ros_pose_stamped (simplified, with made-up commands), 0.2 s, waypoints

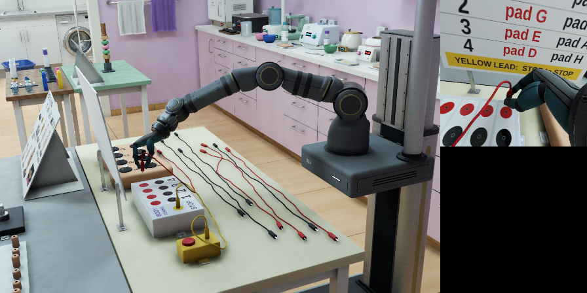R 699 -161 885, 24 55 -80, 94 -34 5, 2, tips 13 29 104, 14 48 105, 6 38 53. Base. Camera 988 1277 1456, -34 -88 -34, -93 37 -4
pose: {position: {x: 0.6988, y: -0.1609, z: 0.8849}, orientation: {x: -0.770, y: -0.552, z: -0.273, w: 0.164}}
gripper: {position: 0.0015}
thumb: {thumb_x: 0.0125, thumb_y: 0.0292, thumb_z: 0.1041}
index: {index_x: 0.0136, index_y: 0.0485, index_z: 0.1052}
middle: {middle_x: 0.0055, middle_y: 0.0382, middle_z: 0.0531}
base: {forward: 0.0000, left: 0.0000, turn_left: 0.000}

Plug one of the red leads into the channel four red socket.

pose: {position: {x: 0.6998, y: -0.1619, z: 0.8686}, orientation: {x: -0.768, y: -0.548, z: -0.286, w: 0.169}}
gripper: {position: 0.0000}
thumb: {thumb_x: 0.0135, thumb_y: 0.0382, thumb_z: 0.1021}
index: {index_x: 0.0146, index_y: 0.0415, index_z: 0.1032}
middle: {middle_x: 0.0055, middle_y: 0.0382, middle_z: 0.0521}
